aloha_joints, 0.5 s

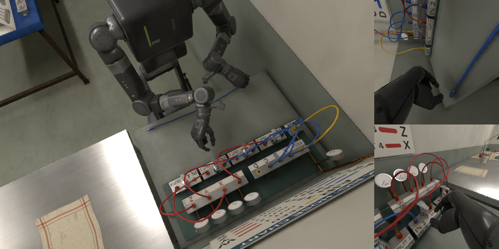R joints 31 -2 -47 96 -34 -104 115, 521 -46 139, 61 13 -78, 32 -94 9, 7, tips 15 31 124, 15 63 125, 6 43 74, -10 40 66, -21 39 59. L joints -6 30 -36 132 -37 -104 19, 293 298 59, -4 71 -70, -100 -6 0, 7, tips 15 -31 123, 16 -63 125, 6 -43 74, -10 -40 66, -21 -39 59. Torso joints 392. Base. Camera 738 -214 1076, -35 13 -93, 49 87 -7
[-0.106, 0.528, -0.627, 2.312, -0.649, -1.814, 0.327, 0.08, 0.015, -0.031, 0.123, 0.016, -0.063, 0.125, 0.006, -0.043, 0.074, -0.010, -0.040, 0.066, -0.021, -0.039, 0.059, 0.538, -0.029, -0.816, 1.683, -0.600, -1.819, 2.003, 0.07, 0.015, 0.031, 0.124, 0.015, 0.063, 0.125, 0.006, 0.043, 0.074, -0.010, 0.040, 0.066, -0.021, 0.039, 0.059, 0.392, 0.000, 0.000, 0.000]

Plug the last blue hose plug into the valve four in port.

[-0.180, 0.567, -0.583, 2.307, -0.643, -1.757, 0.372, 0.11, 0.015, -0.029, 0.124, 0.015, -0.065, 0.125, 0.006, -0.044, 0.074, -0.010, -0.040, 0.066, -0.021, -0.040, 0.059, 0.374, 0.242, -0.818, 2.045, -0.519, -1.934, 1.722, 0.11, 0.015, 0.029, 0.125, 0.015, 0.065, 0.125, 0.006, 0.043, 0.075, -0.010, 0.040, 0.067, -0.020, 0.039, 0.060, 0.392, 0.000, 0.000, 0.000]
